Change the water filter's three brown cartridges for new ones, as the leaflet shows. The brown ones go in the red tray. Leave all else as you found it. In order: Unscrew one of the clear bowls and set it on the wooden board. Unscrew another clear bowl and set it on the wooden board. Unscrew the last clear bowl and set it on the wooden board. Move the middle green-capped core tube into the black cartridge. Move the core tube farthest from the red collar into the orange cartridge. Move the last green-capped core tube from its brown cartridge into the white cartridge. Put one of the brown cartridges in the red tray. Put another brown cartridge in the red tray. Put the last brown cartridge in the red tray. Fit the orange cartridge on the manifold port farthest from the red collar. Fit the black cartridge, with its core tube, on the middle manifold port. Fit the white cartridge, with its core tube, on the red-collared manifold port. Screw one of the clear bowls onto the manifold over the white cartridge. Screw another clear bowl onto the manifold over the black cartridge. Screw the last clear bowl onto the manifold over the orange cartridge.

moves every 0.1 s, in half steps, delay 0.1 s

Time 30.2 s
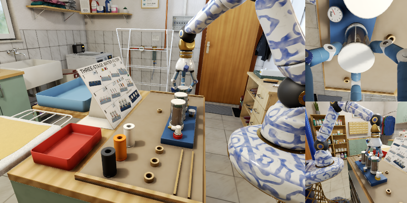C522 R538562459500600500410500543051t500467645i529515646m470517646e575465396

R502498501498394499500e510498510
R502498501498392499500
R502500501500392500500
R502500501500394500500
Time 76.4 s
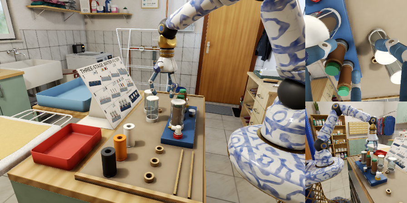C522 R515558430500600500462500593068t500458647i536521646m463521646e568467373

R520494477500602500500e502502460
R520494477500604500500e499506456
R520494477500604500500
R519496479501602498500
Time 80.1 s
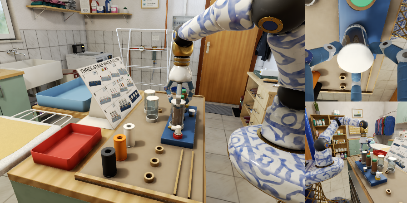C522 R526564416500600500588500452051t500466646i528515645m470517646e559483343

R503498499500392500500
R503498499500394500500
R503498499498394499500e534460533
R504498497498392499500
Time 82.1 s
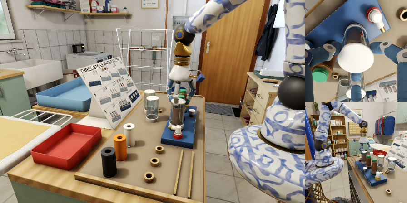C522 R526563415500600499407500463051t500466646i528516645m470517646e585459378

R503500504500394500500e503498506
R503500504500394500500
R503500504500394500500
R501500503500394500500
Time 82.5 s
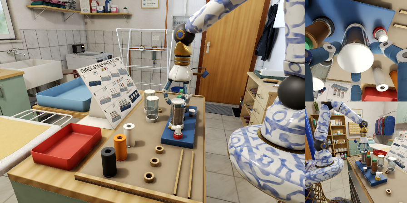C522 R527563415499600500462499408051t500466646i527516645m469517646e586458380

R501500503501392498500
R501500503501392498500
R499500502500394500500
R500500500499400502500
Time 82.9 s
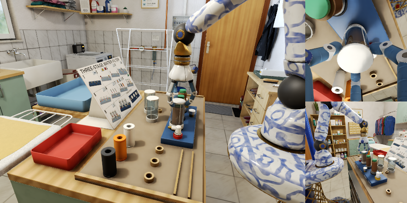C522 R527563416500600500540500408051t500466646i527516645m469517646e587458382

R500500500500438500500
R500500500500478500500
hold
hold
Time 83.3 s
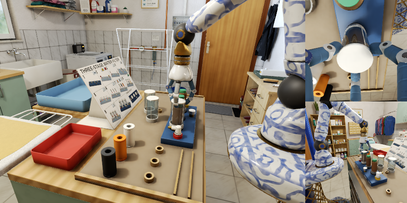C522 R527563416500600500564500423051t500466646i527516645m469517646e587458383

Rt500515496i484490494m519486492
Rt500505499i494497498m507495498
Rt500499500i500501500m499500500
Ri501501500m499501500
Rt500499500i501501500m499501500
Rt500498500i502501500m498501500
Rt500495500i506503500m496502500
Rt500494500i507504500m496503500
Rt500497500m498502500
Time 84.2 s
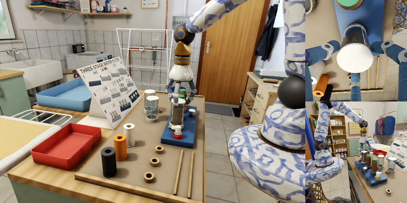C522 R527563416500600500564500423062t500460646i532519646m465519646e587458383

Ri503501501
R500500500500506500500
R500500500500544500500e496502491
R500498500500584500500
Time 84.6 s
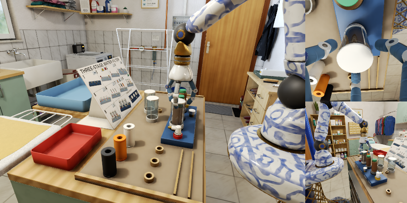C522 R527563416500600500559500419068t500458646i536521647m464520646e587458382

R499498497501604498500
R500500500501608498500
R499500502500608500500
R500500500500606500500
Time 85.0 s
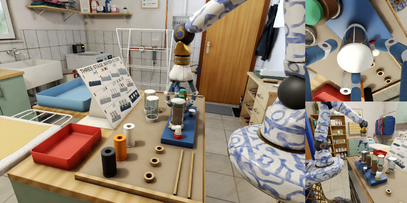C522 R527563416500600500487500401068t500458646i536521647m464520646e586458380

R500500500500606500500
R500500500502606501500e493502484
R500498500500606500500
R500498500500608500500
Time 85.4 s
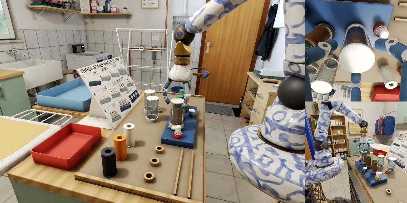C522 R527563416500600500426500433068t500459646i536521647m464520646e586458378

R500500500501608498500
R500500500500606500500
R500500500500606500500
R502500501500608500500e488506480
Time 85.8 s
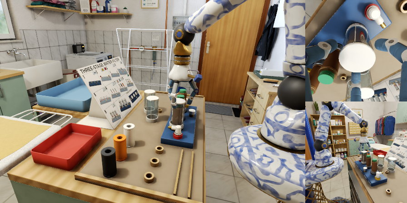C522 R526563416500600500400500507068t500459646i536521647m464520646e584459376

R500500500502608501500
R500500500502606501500
R500498500500606500500
R500500500500606500500e481510469
